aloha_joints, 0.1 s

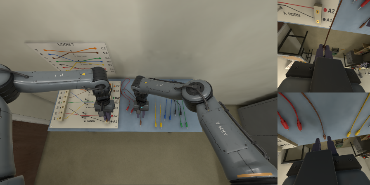R joints 71 -2 -119 60 -68 24 154, 358 -13 54, -50 2 -87, -3 -100 -1, 25. L joints 90 30 -120 103 -72 22 156, 323 183 183, -50 3 -87, -6 -100 1, 10. Torso joints 573. Base. Head 0 69. Camera 216 0 861, 36 0 -93, 0 -100 0
[1.575, 0.527, -2.100, 1.800, -1.256, 0.376, 2.721, 0.11, 1.235, -0.029, -2.077, 1.041, -1.193, 0.422, 2.696, 0.27, 0.573, 0.000, 0.000, 0.000, 0.000, 1.200]

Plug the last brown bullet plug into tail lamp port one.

[1.579, 0.530, -2.107, 1.799, -1.255, 0.379, 2.715, 0.00, 1.232, -0.032, -2.080, 1.037, -1.187, 0.418, 2.696, 0.27, 0.574, 0.000, 0.000, 0.000, 0.002, 1.200]
